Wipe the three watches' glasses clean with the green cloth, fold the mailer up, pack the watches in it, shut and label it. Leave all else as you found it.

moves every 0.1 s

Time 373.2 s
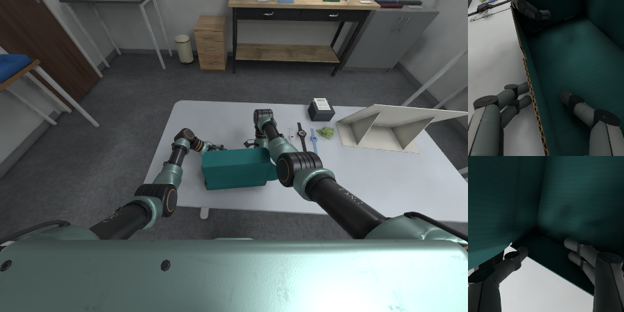C557 R533668344500583445471553580060t500462645i512537647m488543647e545597301 L486679362569572498473523407043t500530645i512469647m488470647e443615286 E500557

Rm500493499
Rm500492500
R506499500500498501500 Lt500512503
R507499499500494503500m500491500
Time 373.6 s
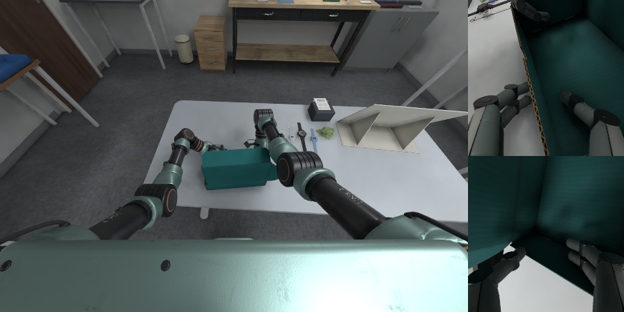C557 R533668344500583445469553579063t500460646i512539647m488542647e545596301 L486679361569572498473523407043t500530645i512469647m488470647e443615286 E500557

R507499499500492505500m500490499
R506499499500491505500
R506499498500491506500m500489499 Lt500512502
R505500498500491506500
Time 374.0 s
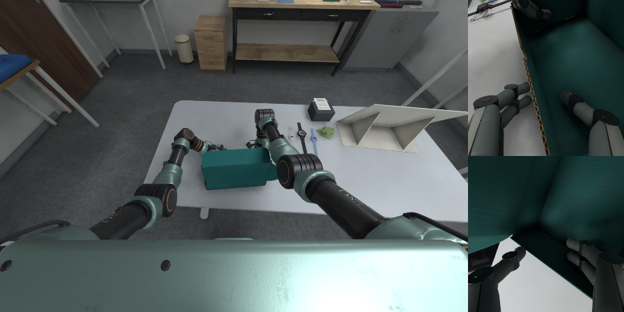C557 R534668344500584445453548574062t500460646i512539647m488540647e546598300 L486679362569572498473523407044t500530645i512469647m488470647e443614286 E500557

R505502498500491506500m500490499
R505503497500492507500
R505505497500494507500
R504506497501495506500m500494499
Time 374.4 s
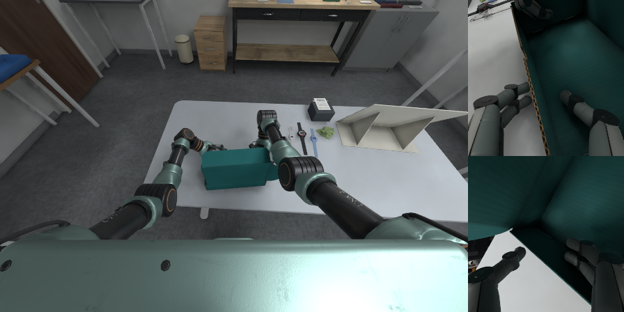C557 R535669344497584446440542569060t500460646i512539647m488536646e547600299 L486679362569572498473523407043t500530645i512469647m488470647e443614286 E500557

R502509497501497503500
R501511496501500500500m500497500 Lt500512501
R501508498501504497500m500499501
R502505499501507495500m500500501
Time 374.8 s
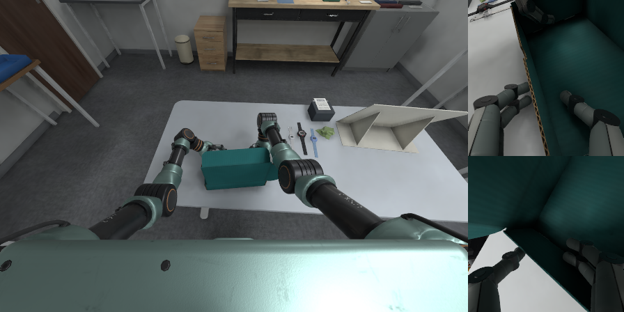C556 R535672344497585448441540570059t500460646i512539647m488533646e547601298 L486679362569572498473523407043t500530645i512469647m488470647e443614286 E500557

R503503499501508494500m500501501
R503503499501509493500m500503501
R504503499501510493500m500503501
R503503500501510493500m500504501 Lt500513502
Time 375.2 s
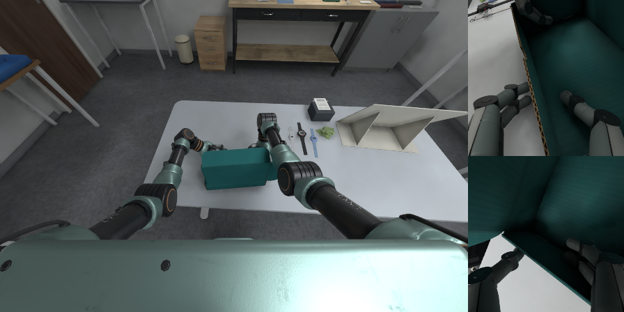C556 R535672344498586449450543575061t500459645i512539647m488535646e546602297 L486679362569572498473523407043t500530645i512469647m488470647e443614287 E500557

R503503500500508494500t500502500m500504501
Rm500505501
Rm500506501
R502502499501504498500
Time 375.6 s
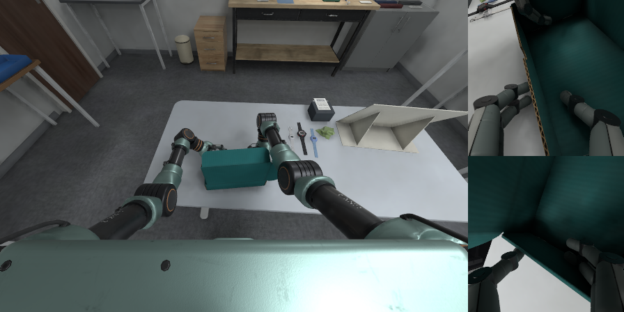C556 R535672344499586449453544577061t500459645i512539647m488535647e546602298 L486679362569572498473523407044t500530645i512469647m488470647e443614287 E500557

Rt500503500m500507500
Rm500508500
hold
R503501500500502499500m500508500
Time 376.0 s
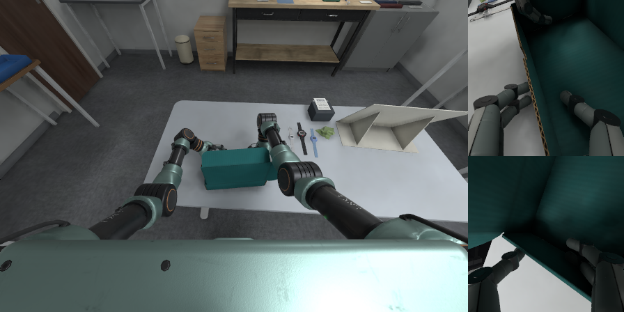C556 R535672344499586449453544577061t500460645i512539647m488537647e546603297 L486679362569572498473523407044t500530645i512469647m488470647e443614287 E500557

R504498501499500500500m500508500
R505495501498499500500t500502501
R504492502497500499500
R502491503498503496500t500500501 Lt500513503
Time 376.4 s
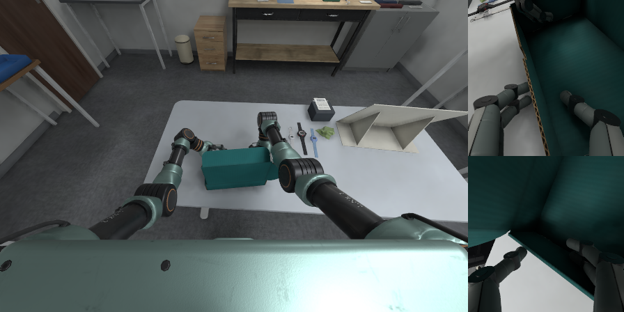C557 R536670344499584446450547573063t500462646i512539647m488545647e547601299 L486679362569572498473523407044t500530645i512469647m488470647e443614286 E500557

R500491503499506494500t500499500m500499500
R499493502499508493500t500498499
R499495502499509492500m500495500 Lt500513502
R499497503500509493500m500493500
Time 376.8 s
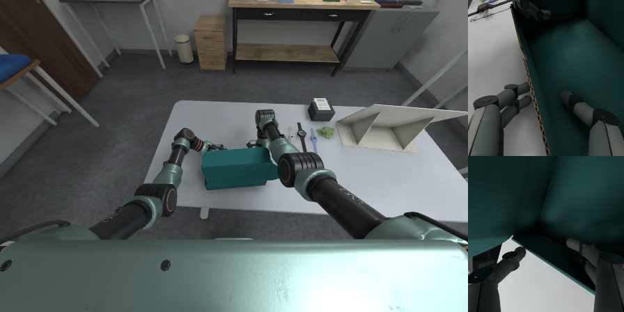C557 R535668344501583444462552576065t500460645i512539647m488547647e546597301 L486678362569572498473523407044t500530646i512469647m488470647e443614286 E500557

R500498502500509493500m500491500
R501498502m500490499
Rm500490499
R503498501501502499500m500489499
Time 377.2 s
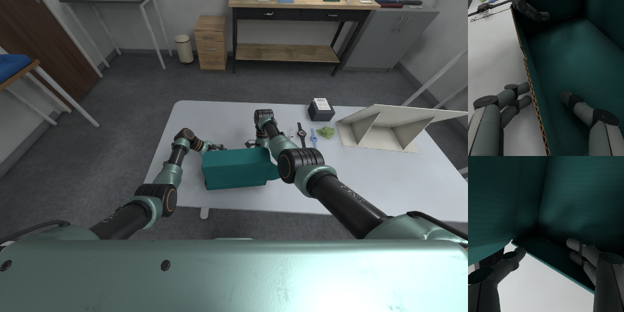C557 R534668344501583444468554578064t500460645i512539647m488544647e546594303 L486678362569572498473523407044t500530646i512469647m488470647e443614286 E500557

R504498501m500488499 Lt500513501
Rm500488498
Rm500487498
R504500501501500499500m500487498
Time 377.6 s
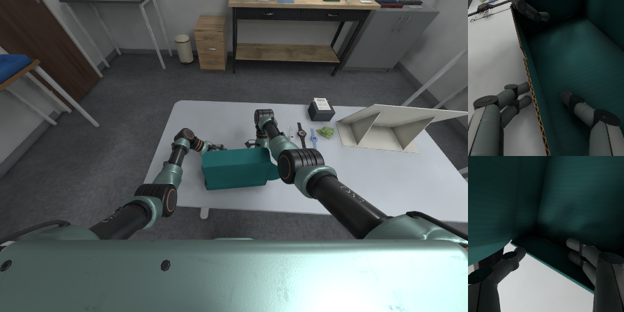C557 R534669344501583444469553578063t500460645i512539647m488542646e546595303 L486679362569572498473523407044t500531645i512469647m488470647e443614286 E500557

R505501501502500499500m500487498
R505503501503500499500
R505504500503500499500m500488499
R505505499503500499500
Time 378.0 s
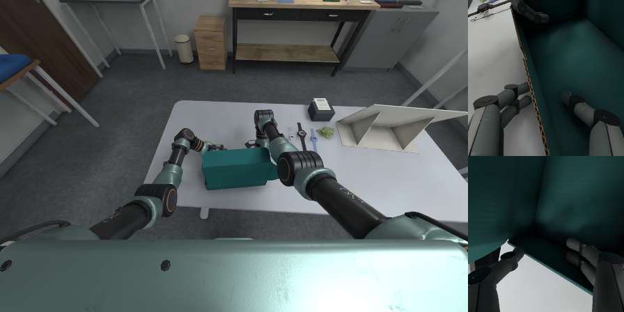C557 R534670345501584446467551579064t500458645i512539647m488538646e546596302 L486679362569572498473523407044t500530645i512469647m488470647e443615286 E500557

R505506498504501500500t500502501
R505508497504501500500t500503501
R505510496504501500500t500505501
R505512496m500492499
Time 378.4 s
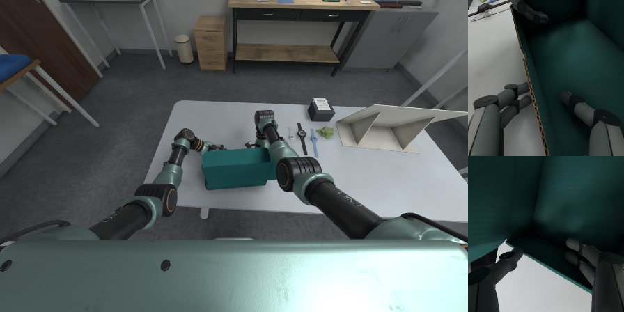C556 R534670345501586449467549581065t500456645i512539647m488537647e545600299 L486679362569572498473524407044t500530645i512469647m488470647e443614286 E500557

R505514495504501500500t500507501
Rm500493499
Rt500510501
hold
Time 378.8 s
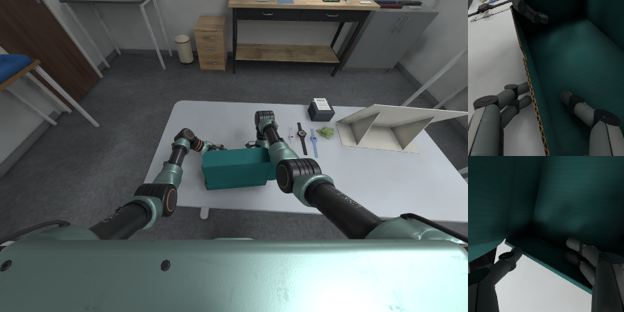C556 R535670345501586450466548581066t500455645i512539647m488537646e545600299 L486679362569572498473524407044t500530645i512469647m488470647e443614287 E500557

Rt500511501m500494499
Rt500512501
Rt500513501m500494499
Rt500514501m500494499
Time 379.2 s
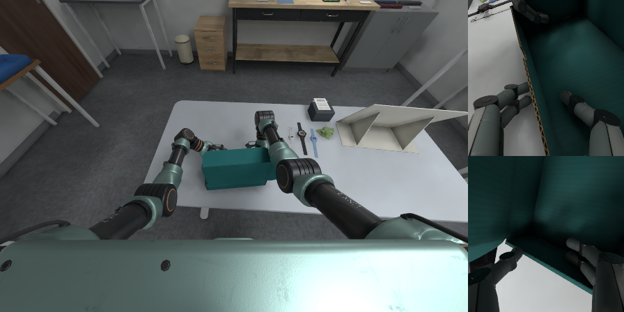C556 R535670345501586449466548581065t500456645i512539647m488538646e545600299 L486679362569572498473524407043t500530645i512469647m488470647e443614287 E500557

Rt500514501
Rt500515501
R503513497504501500500m500494500
Rt500515501
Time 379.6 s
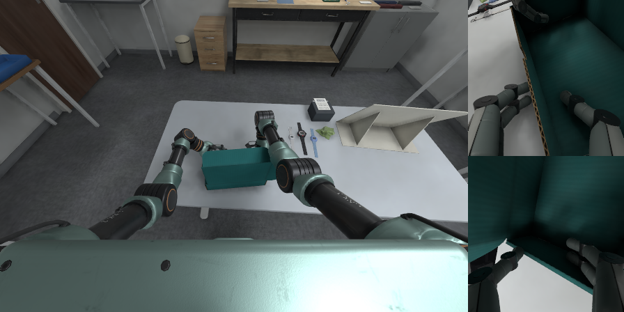C556 R535670345502586449466548581065t500457646i512539647m488539647e545600299 L486679362569572498473524407043t500530645i512469647m488470647e443614287 E500557

Rt500516500
hold
Rt500516500m500493499 Lt500514502
Rt500517499
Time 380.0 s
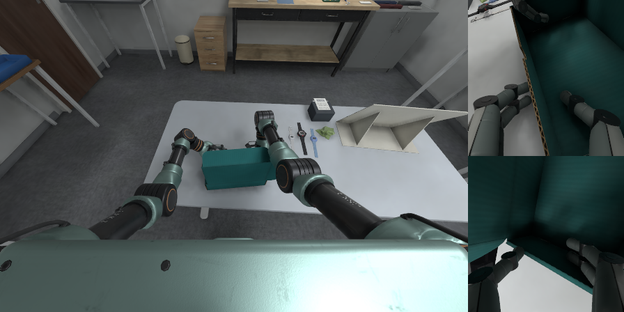C556 R535670345502586449466548581064t500458646i512539647m488540647e545600299 L486679362569572498473524407043t500530645i512469647m488470647e443614287 E500557

hold
hold
Rt500517499
Rm500492499
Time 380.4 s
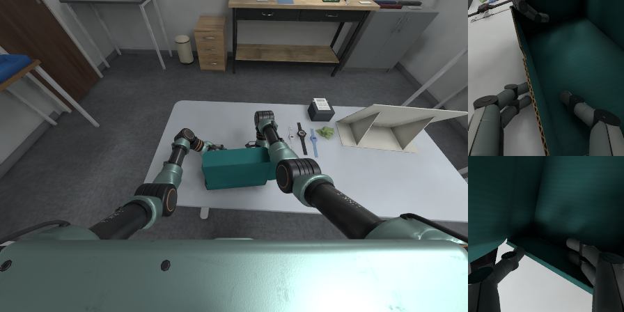C556 R535670345502586449466548581064t500458646i512539647m488540647e545600299 L486679362569572499473524407043t500530645i512469647m488470647e443614287 E500557

Rt500518499
Rm500491498
hold
hold
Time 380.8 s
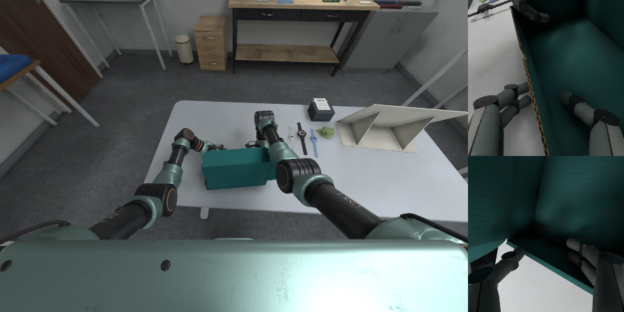C556 R535670345502586449466548581063t500459646i512539647m488540646e545601299 L486679362569572499473524407043t500530645i512469647m488470647e443614287 E500557

R502511498503500501500
R500508499503499502500t500519499 Lt500514503
R499506500502498502500t500518498m500491499
R498504500502498503500
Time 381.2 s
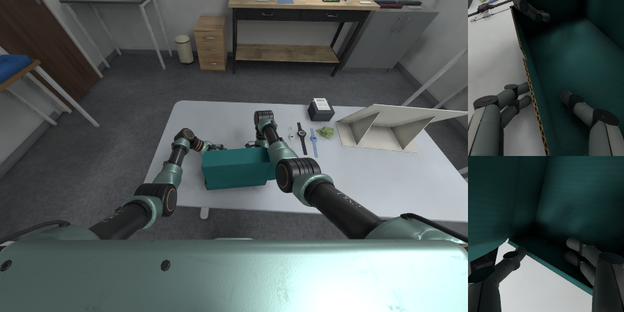C556 R534669345502586448464549579059t500461646i512539647m488536646e545600299 L486678362569572498473524407043t500530646i512469647m488470647e443614287 E500557

R498501501501498502500 Lt500514502
R498499502500499502500m500496500
R497496503499498502500t500514498m500499500
R497495503498498501500t500510498m500501500
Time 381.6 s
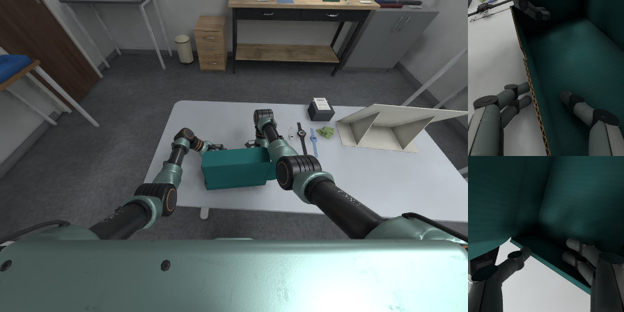C556 R533668345502585447460550577048t500471645i512539647m488533646e544598300 L486678362569572498473523407044t500531646i512469647m488470647e443614287 E500557

R498496502t500506499m500502501 Lt500514501
Rt500499500m500505501
Rt500489501m500505501 Lt500513501
Rt500487501m500504500
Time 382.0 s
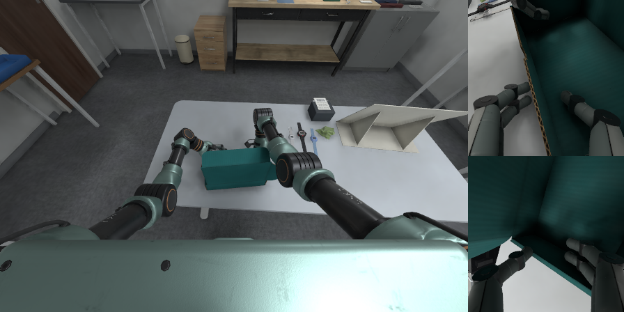C557 R533667345502584446460550577049t500471645i512539647m488537647e544597301 L486678362569572498473523407044t500531645i512469647m488470647e443614286 E500557

Rt500489501
hold
R499498500500500501500t500501500i500497500m500498500 Lt500513502
R498488506500500506500t500506500m500497500
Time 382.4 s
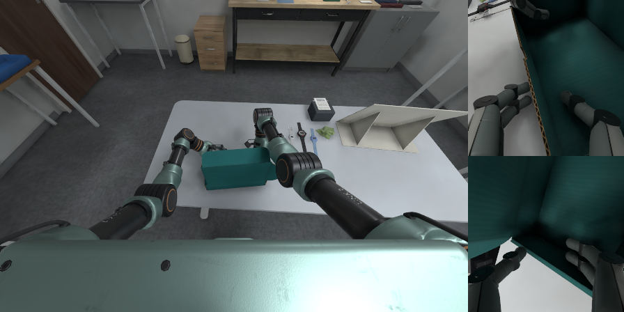C557 R533667345501584446459550577059t500462646i512538647m488538647e544597301 L486679362569572498473523407044t500531645i512469647m488470647e443614286 E500557

R499478512499501510500t500503500i500497500m500497500
R502474516499502513500t500505500i500495500m500495500 Lt500512502
R505479515499504513500i500495500m500495500
R508486513499510511500i500498500m500498500
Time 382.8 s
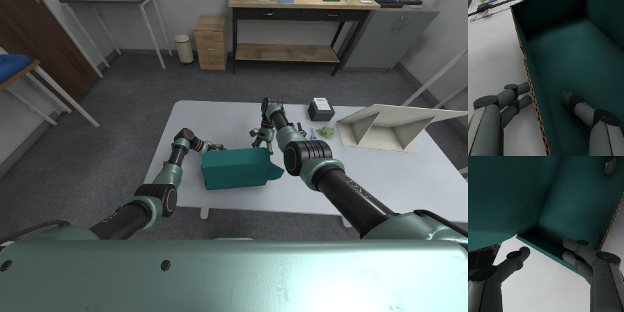C557 R533658352484582446454543578048t500467646i512533647m488533647e549590306 L486679362569572498473523407044t500531645i512469647m488470647e443614286 E500557

R510492509499515509500t500512497i500492498m500492498
R512498506500518508500t500501500i500499500m500499500
R514500505500519508500t500498500i500499500m500499500
R515501505500519507500m500502501
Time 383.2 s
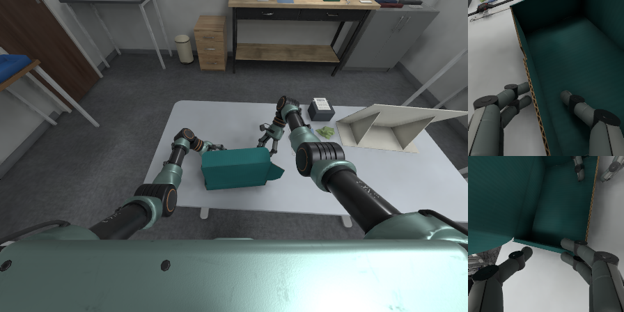C557 R538657355462579452470539587043t500470645i512530646m488530646e558592306 L486679362569572498473523407044t500531645i512469647m488470647e443615286 E500557

R515500504499519507500
R514501501499519508500
R513500499500518509500
R516499491503513511500 Lt500512502
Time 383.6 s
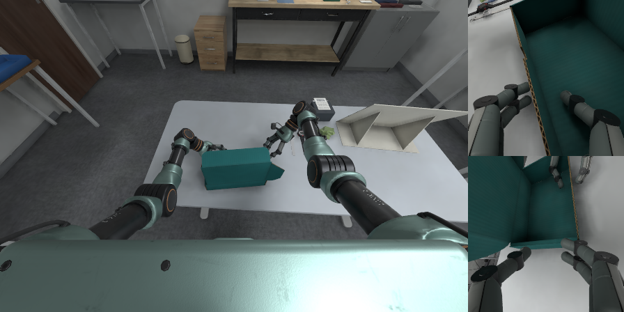C557 R543657356443574464489537592045t500469645i512530646m488531647e567599300 L486679362569572498473523407044t500531645i512469647m488470647e443614286 E500557

R520497483507509513500
R523496471510505514500
R523495463511503515500
R522494458511502516500
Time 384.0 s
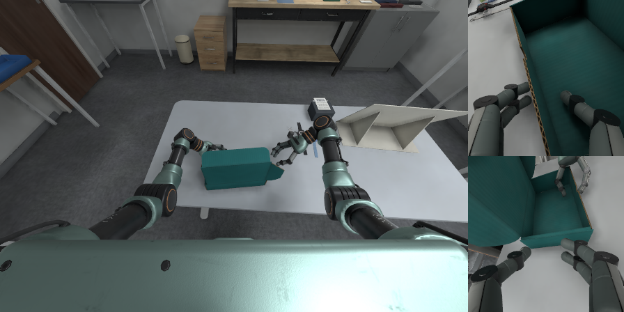C557 R552655344427565479490521597045t500469645i512530646m488531647e580613281 L486679362569572498473523407044t500531645i512469647m488470647e443614286 E500557

R521493458512503517500
R520494458512503517500
R519495457511502516500
R515496454508502512500
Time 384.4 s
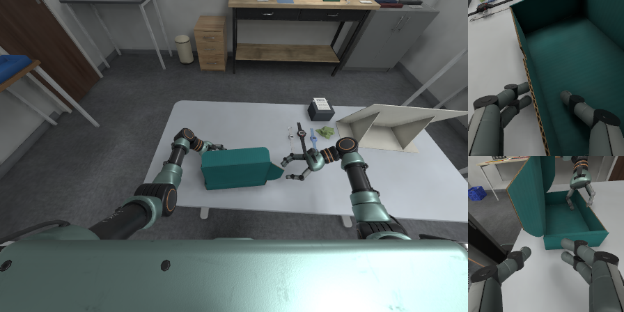C556 R560652328414550491491503600045t500469645i512530646m488531647e597617257 L485679362569572498473523407044t500531645i512469647m488470647e442614287 E500557

R510497449505501507500 Lt500512502
R502499446502500503500
R494501447
R481501463
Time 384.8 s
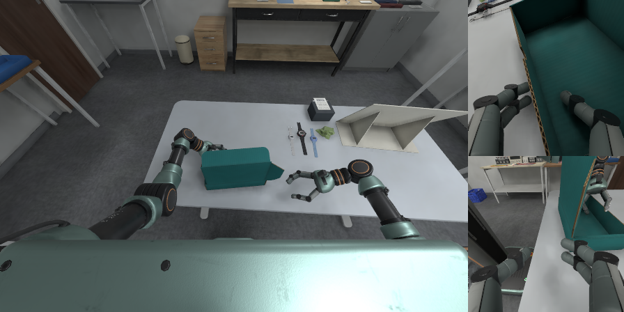C556 R559652307412548493492500600045t500468645i512530646m488531647e610611235 L485679362569572498473523407044t500530645i512469647m488470647e442614287 E500557

R471500483
R469499500 Lt500512502
R475499511
R485499520
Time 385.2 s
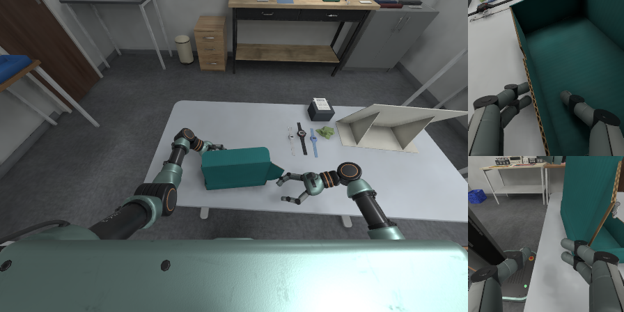C556 R549652307412547493492500600045t500468645i512530646m488531647e605615232 L486679362569572498473523407044t500530645i512469647m488470647e443614287 E500557

R492500525
R499500525
R502499521i500501500
R502499519
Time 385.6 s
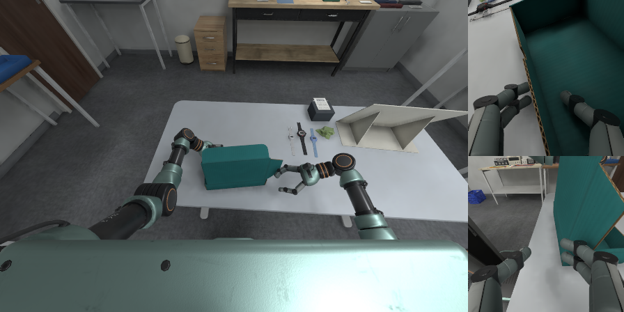C556 R549652317412547493492500600045t500468645i512530646m488531647e599619241 L486679362569572498473523407044t500530645i512469647m488470647e442614287 E500557

R500499517i500502501
R497500517
R495500516i500503501
R491500515
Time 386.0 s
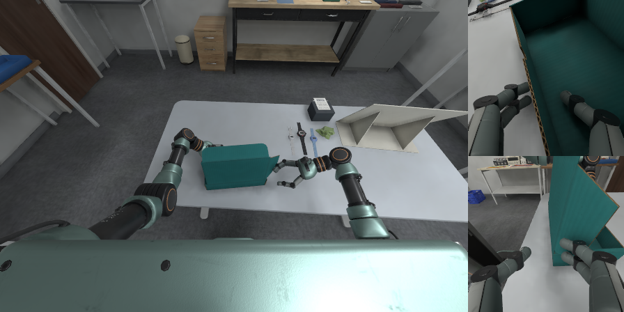C556 R548652323412547493492500600044t500468645i512529647m488531647e595621248 L485679362569572498473523407044t500530645i512469647m488470647e442614287 E500557

R489499514i500504500
R487499512
R486499510i500505500
R489498506i500507501
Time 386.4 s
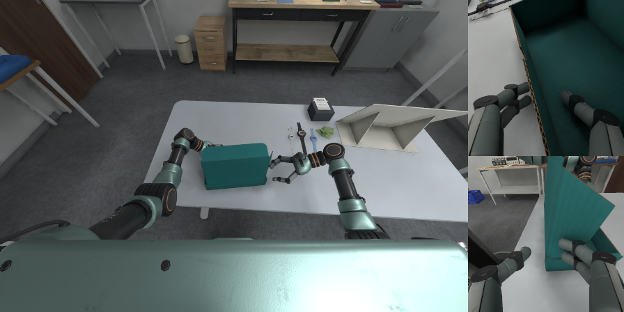C556 R544652328412547493492500600043t500468645i512526645m488531647e590622253 L485679362569572498473523407044t500530645i512469647m488470647e442614287 E500557

Ri500509501
hold
R497499501i500510502
Ri500511502
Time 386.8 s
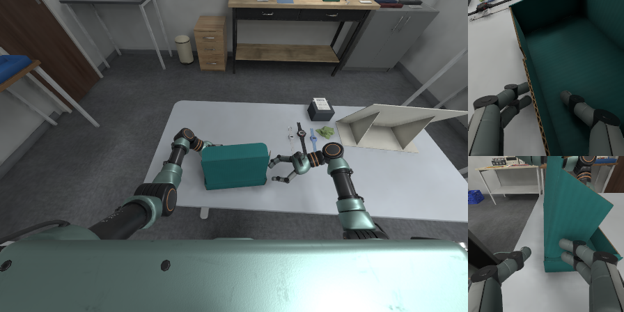C556 R543652328412547493492500600044t500468645i512528645m488531647e589622253 L485679362569573498473523407044t500530645i512469647m488470647e442614287 E500557

Ri500511502
Ri500511502
Ri500511502
Ri500511502
